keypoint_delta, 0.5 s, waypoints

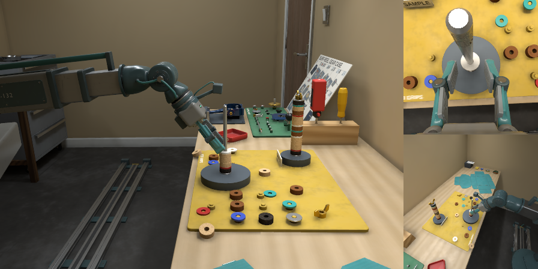R 36 310 890, 60 80 -4, -7 0 -100, 42. Base. Camera 424, -1 30 95, 100 3 0

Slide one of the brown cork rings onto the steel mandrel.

R494511402499500500499500500 B500500500
